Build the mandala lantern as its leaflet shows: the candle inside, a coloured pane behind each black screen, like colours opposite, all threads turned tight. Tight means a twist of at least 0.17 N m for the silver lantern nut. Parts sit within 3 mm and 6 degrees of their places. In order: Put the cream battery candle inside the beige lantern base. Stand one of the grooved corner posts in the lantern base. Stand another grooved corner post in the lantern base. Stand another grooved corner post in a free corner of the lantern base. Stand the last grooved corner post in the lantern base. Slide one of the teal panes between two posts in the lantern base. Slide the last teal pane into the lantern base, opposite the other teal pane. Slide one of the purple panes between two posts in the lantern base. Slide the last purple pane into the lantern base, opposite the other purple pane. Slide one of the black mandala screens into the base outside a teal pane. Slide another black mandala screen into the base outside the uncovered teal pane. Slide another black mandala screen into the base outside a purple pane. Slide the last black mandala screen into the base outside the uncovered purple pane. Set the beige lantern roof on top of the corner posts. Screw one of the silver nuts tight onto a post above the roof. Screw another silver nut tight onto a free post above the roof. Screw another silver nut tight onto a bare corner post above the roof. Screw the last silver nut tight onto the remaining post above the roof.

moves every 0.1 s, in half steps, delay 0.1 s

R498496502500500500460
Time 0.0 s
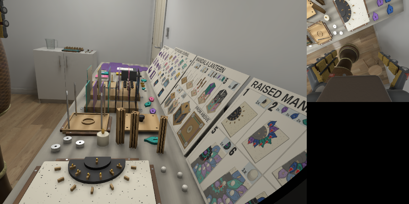C520 R414511343500600500478500403132e356369394

R510502512500498500460
R531512527500494500460
R552522544500490500500
R571530558500486500500
R580534566500484498460
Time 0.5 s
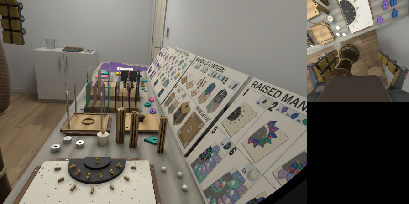C520 R425516351500600500485500401122e364373395

R579536568500484498460
R578534566500486498460
R578534566500484498460
R578534564500484498460
R578536564500484498463
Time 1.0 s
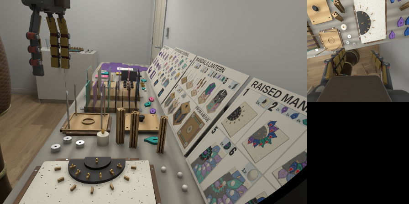C520 R447527369499600499499499400077e380382400

R580536564502484498500
R580536564502484498500
R570546556500486498500
R554562544501490496500
R531576527501494496500
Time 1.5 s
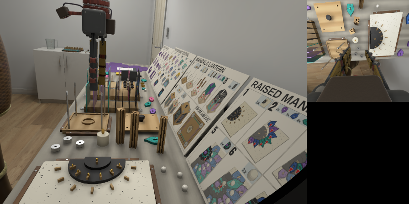C520 R467540386499600500512500401050e397395406

R512582509
R498586498
R495586497
R497572497
R498552498
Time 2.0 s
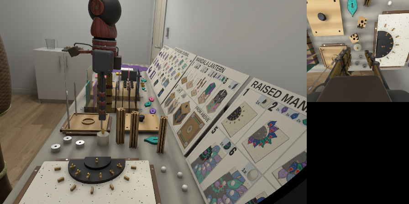C520 R469563387500600500513500401050e407411404

R496530499
hold
hold
hold
hold
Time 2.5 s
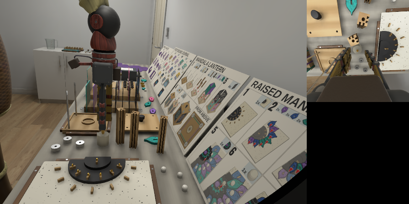C520 R469568387500600500513500401049e408413403

hold
R498496498
R497494497
hold
hold
hold
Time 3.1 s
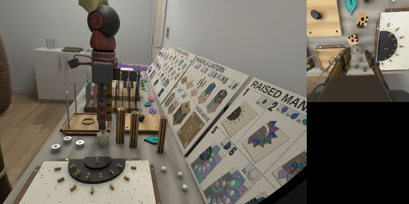C520 R469567387500600500513500401050e408413403

R498500500
R496516501
R495532505
R497542503
R498542502500498500500
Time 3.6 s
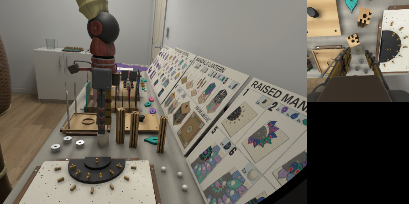C520 R469574387500600500513500401050e410418403

R496536501
R498526500500500500500
R498512500
hold
hold
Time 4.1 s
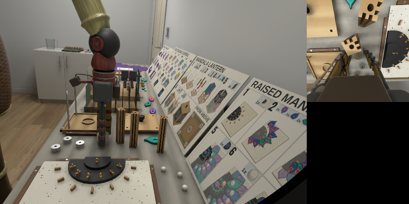C520 R469581388499600500514500401050e412423403

R496496499500500500481
hold
hold
hold
hold
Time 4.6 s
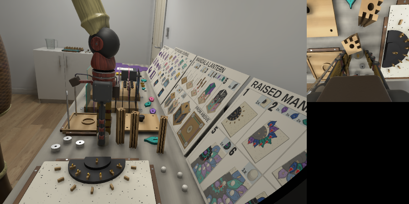C520 R469581388499600500514500401048e412423403

hold
hold
hold
hold
hold
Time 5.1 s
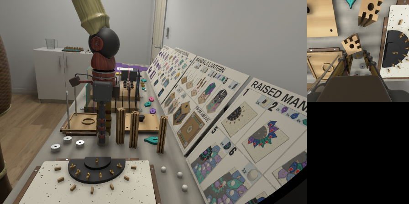C520 R469581388499600500514500401036e412423403

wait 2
R498472500
R498448500
R498424500
R496416499
R498410498
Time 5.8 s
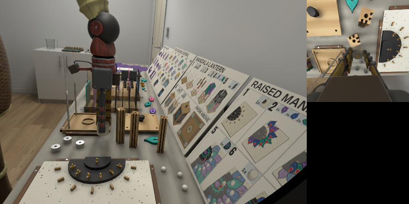C520 R469566388500600500514500401036e407412404

R498410498
R500410498
R498410500
R495410505
R489414512
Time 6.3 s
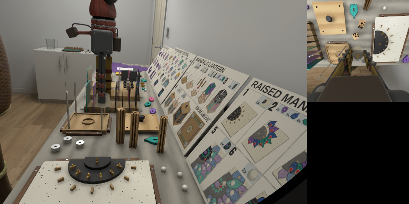C520 R468542388500600500514500401036e398396407

R470434536
R452460563
R440482579
R439492585
R440506581
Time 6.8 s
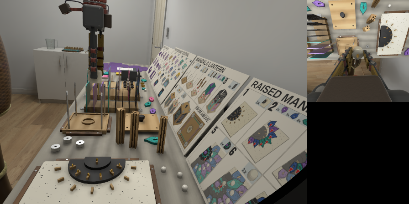C520 R458533403500600499514499401036e389386414

R444520572
R461548547
R481572522
R492584507
R498584500
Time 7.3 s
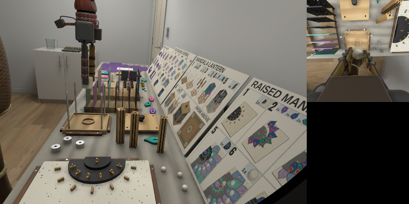C520 R448548417499600500514500401036e392390422

R496580499
R494574499
R496558499
R496540499
R498520498
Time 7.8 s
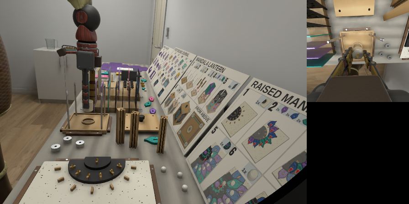C520 R448566417499600500514500401036e401402421

R497508497
hold
hold
hold
hold
R498510502
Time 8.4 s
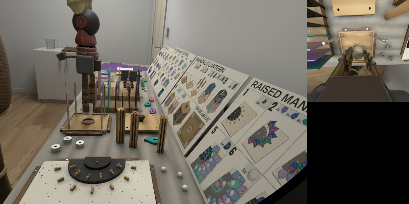C520 R448568417499600500514500401036e402404421

R497524503
R497526503
R498520500
R498512498
R497506497
